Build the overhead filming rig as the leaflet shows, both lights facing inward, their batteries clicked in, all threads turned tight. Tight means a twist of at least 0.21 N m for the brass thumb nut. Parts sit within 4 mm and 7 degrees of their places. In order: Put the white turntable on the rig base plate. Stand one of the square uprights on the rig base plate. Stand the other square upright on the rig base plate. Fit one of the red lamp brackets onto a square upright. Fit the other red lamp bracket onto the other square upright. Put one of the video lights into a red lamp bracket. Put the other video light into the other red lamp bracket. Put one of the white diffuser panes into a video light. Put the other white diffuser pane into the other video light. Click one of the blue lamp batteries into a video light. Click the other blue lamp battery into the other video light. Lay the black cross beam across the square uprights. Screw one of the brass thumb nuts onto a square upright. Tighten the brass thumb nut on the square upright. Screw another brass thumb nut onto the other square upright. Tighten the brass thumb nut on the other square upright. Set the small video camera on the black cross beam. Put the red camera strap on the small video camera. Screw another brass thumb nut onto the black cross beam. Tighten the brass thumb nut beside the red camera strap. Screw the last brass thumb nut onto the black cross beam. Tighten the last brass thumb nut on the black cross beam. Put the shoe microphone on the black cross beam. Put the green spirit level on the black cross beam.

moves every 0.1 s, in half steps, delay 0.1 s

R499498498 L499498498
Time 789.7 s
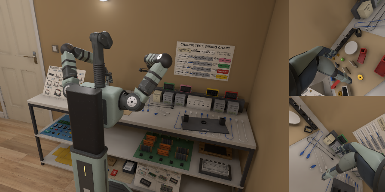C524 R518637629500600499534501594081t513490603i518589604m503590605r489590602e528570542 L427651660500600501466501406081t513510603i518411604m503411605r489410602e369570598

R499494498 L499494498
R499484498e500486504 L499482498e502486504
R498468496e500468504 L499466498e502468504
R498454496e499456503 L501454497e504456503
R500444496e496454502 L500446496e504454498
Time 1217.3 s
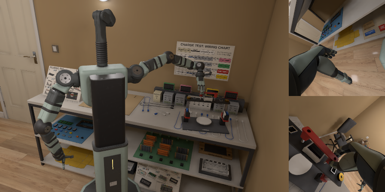C524 R608643600504600496489497401015t514525604i519553605m506552605r492536547e542581613 L354772547500600500534500406081t513510603i518411604m503410605r489410602e358660499

R496532498
R498520497
R498508497
R499502498
hold
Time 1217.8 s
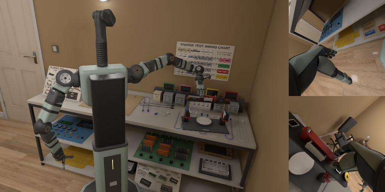C524 R608649600504600497489497401015t514525604i519553605m506552605r492536547e543583613 L354772547500600500534500406081t513510603i518411604m503410605r489410602e358660499

hold
Rt501514495i499492497m499493497
Rt500505499i500497499m500498499
Rt500499500i500501500m500501500
hold
Ri500501500m500501500
Rt500499500i500501500m500501500
Rt500497500i500503500m500503500
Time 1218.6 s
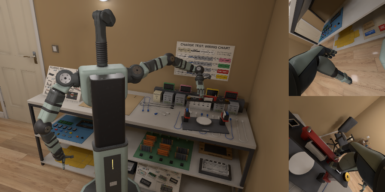C524 R608649600504600497489497401018t513523604i519554605m506554605r492536547e543584613 L354772547500600500534500406081t513510603i518411604m503410605r489410602e358660499

Rt500493500i500506500m500507500r500499502
Rt500495500m500506500r500499504
Rt500498500r500498505
Rm500501500r500499505
Rr500500504
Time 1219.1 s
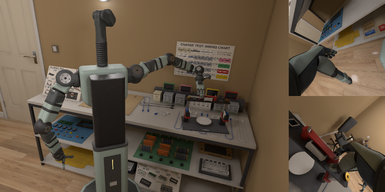C524 R608649600504600497489497401030t513518604i519560605m506561605r492534552e543584613 L354772547500600500534500406081t513510603i518411604m503410605r489410602e358660499

hold
hold
R495480498500498500500t499497500i500503500m500503500r500500501
R488462500500494500500t499494500i500506500m500506500
R468454509500482500500
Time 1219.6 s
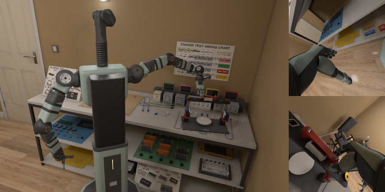C524 R607648600504600497489497401031t513518604i519561605m506562605r492534555e543583613 L354772547500600500534500406081t513510603i518411604m503410605r489410602e358660499

R447454521500468500500t500497500
R421460540500452500500
R403470560500440500500e433384476
R396488573500436500500e412406499
R393506579500436500500e409432517
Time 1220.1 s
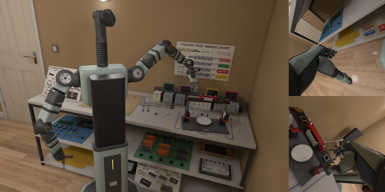C524 R592638609505600499523497403041t512513604i519566605m506567605r492534555e532557608 L354772547500600500534500406081t513510603i518411604m503410605r489410602e358660499

R396520580499438503500e425458517
R399524581499440503500
R402528579501442502500
R401530577501442502500
R400532575501442502500
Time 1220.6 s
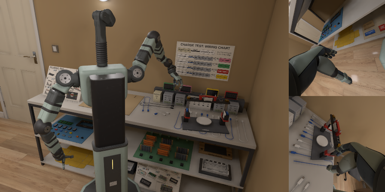C524 R565643631505600501572497431041t512513604i519566605m506567605r492534555e513546612 L354772547500600500534500406081t513510603i518411604m503410605r489410602e358660499

R399532573500442500500
R395534571500442500500
R393534567501440502500
R393534563501440502500
R393532558500442500500
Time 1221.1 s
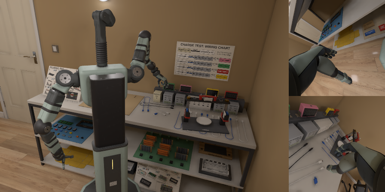C524 R538652651503600502598498479041t512513604i519566605m506567605r492534555e498547620 L354772547500600500534500406081t513510603i518411604m503410605r489410602e358660499

R389532556500440500500
R386532551498440501500
R383530546499440503500
R381528542501440502500
R380526536500440500500
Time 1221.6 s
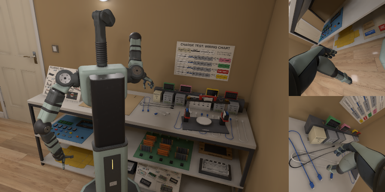C524 R508661666501600502594498533041t512513604i519566605m506567605r492534555e481552626 L354772547500600500534500406081t513510603i518411604m503410605r489410602e358660499

R377524531500440500500
R374520525500440500500
R373518519500440500500
R373518512500440500500
R374518509499442503500e462516498
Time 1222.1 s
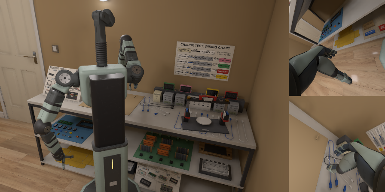C524 R474667674500600502562499578041t512513604i519566605m506567605r492534555e465557626 L354772547500600500534500406081t513510603i518411604m503410605r489410602e358660499

R374514505498442501500e470518501
R372514501500442500500e466518496
R371514495500444500500e461520492
R372512492500444500500e460520490
R372512490501444502500e461524492
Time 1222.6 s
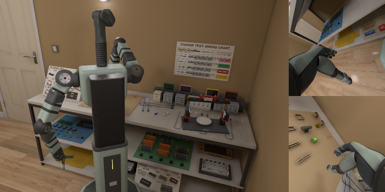C524 R440672675500600500514500599041t512513604i519566605m506567605r492534555e454562625 L354772547500600500534500406081t513510603i518411604m503410605r489410602e358660499

R373516487501446502500e475532505
R375518486500448500500e485540513
R376522488500446500500e484548516
R376528488500446500500e479560516
R378536488500450500500e480574518
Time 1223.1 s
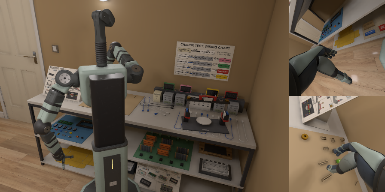C524 R405677672500600500464500593041t512513604i519566605m506567605r492534555e447571626 L354772547500600500534500406081t513510603i518411604m503410605r489410602e358660499

R386548493500456500500e480594518
R400558502501462502500e473608509
R424560508501478502500e474608499
R450554510e475594489 Le502500499
R475542509
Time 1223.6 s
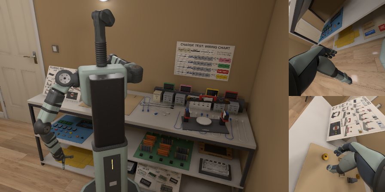C524 R376690672500600500434501575041t512513604i519566605m506567605r492534555e440595628 L354772547500600500534500406081t513510603i518411604m503410605r489410602e358660499

R488532507
R498516504
R500506500
hold
hold
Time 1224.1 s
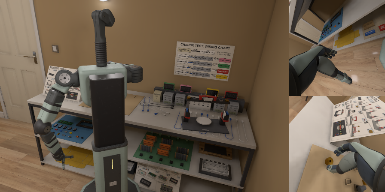C524 R372698673500600500434500575041t512513604i519566605m506567605r492534555e437606626 L354772547500600500534500406081t513510603i518411604m503410605r489410602e358660499

hold
hold
R506498499
hold
R506498499
hold
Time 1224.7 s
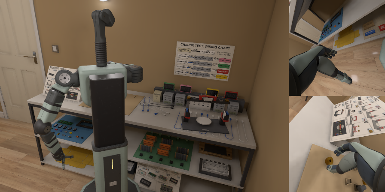C524 R373698673500600500434500575041t512513604i519566605m506567605r492534555e438606626 L354772547500600500534500406081t513510603i518411604m503410605r489410602e358660499

hold
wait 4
R504512502
R504524507
R503530505
R504524502
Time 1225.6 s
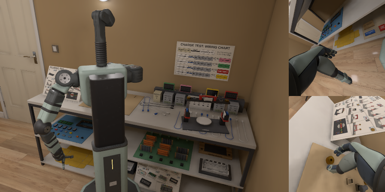C524 R373700674500600500434500575041t512513604i519566605m506567605r492534555e438609625 L354772547500600500534500406081t513510603i518411604m503410605r489410602e358660499

R503514498
hold
hold
hold
Rt500504500i500497500m500496500
Rt500508500i500493500m500493500
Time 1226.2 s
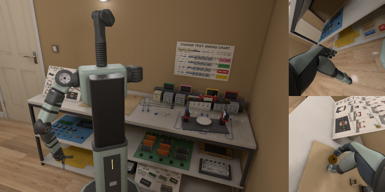C524 R373704675500600500434500575041t512513604i519566605m506567605r492534555e437613624 L354772547500600500534500406081t513510603i518411604m503410605r489410602e358660499

Rt500511500i500490500m500490500
Rt500504500m500495500
Rt500505499i500497499m500497499r500500499
Rt501512497i500495499m499495498r500500498
Rt501515496i500495499m499494498r500500497
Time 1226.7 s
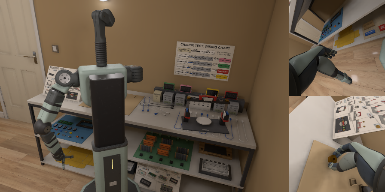C524 R373704675500600500434500575024t513521604i520557605m506558605r492534555e437613624 L354772547500600500534500406081t513510603i518411604m503410605r489410602e358660499

Ri499494498
Ri499492498m500492498r500500498
Rr500500498
Rr500500498
Rt502513496r500500498
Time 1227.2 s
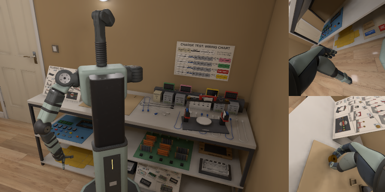C524 R373704675500600500434500575021t512523604i520557605m505557605r492534552e437613624 L354772547500600500534500406081t513510603i518411604m503410605r489410602e358660499

hold
R502490499r500501498
R502478499
R503464498
R503450498r500501498
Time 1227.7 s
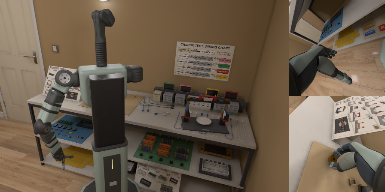C524 R373702675500600500434500575021t513523604i520557605m505557605r492535549e437611625 L354772547500600500534500406081t513510603i518411604m503410605r489410602e358660499

R502448499
R503458501
R503472498
hold
hold
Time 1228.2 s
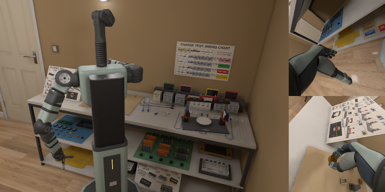C524 R373691675500600500434500575021t513523604i520557605m505557605r492536547e439600627 L354772547500600500534500406081t513510603i518411604m503410605r489410602e358660499

hold
B497498496
B488492484
B474484466
B462477451
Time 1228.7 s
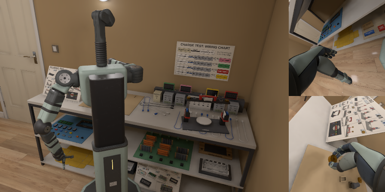C524 R376692675500600500435501576021t513523604i520557605m505557605r492536547e442600626 L356772548501600500532500405081t513510603i518411604m503410605r489410602e359660499

B453472441
B450470437
B452471439
B459475446
B469481459
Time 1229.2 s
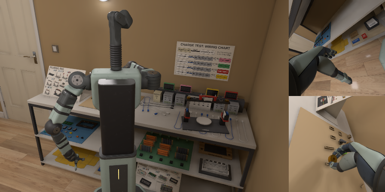C524 R429691666499600500452500588021t513523604i520557605m505557605r492536547e481600605 L381771546500600501512500401081t513510603i518411604m503410605r489410602e374660498

B482489476
hold
Rt500513496
hold
hold
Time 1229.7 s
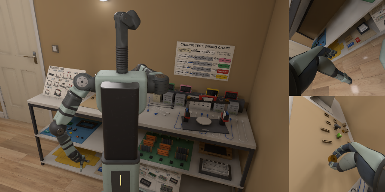C524 R447691660500600500459500591021t513523604i520557605m505557605r492536547e494600595 L390772545500600500504500400081t513510603i518411604m503410605r489410602e379660498

hold
hold
hold
hold
hold
